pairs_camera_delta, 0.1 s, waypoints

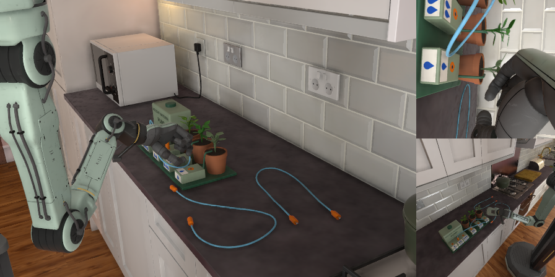R -57 60 1434, 80 60 1, 37 -50 79, 9, tips 22 36 128, 24 76 131, 8 52 89, -13 48 80. Base. Camera 711, -6 -92 -38

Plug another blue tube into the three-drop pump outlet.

position x=+60 y=+34 z=-38 rotation rx=+0.2 ry=+11.4 rz=+6.9 grip=+1 thumb thumb_x=+0 thumb_y=+0 thumb_z=+0 index index_x=+0 index_y=+0 index_z=+0 middle middle_x=+0 middle_y=+0 middle_z=+0 ring ring_x=+0 ring_y=+0 ring_z=+0 | base forward=+0 left=+0 turn_left=+0.0
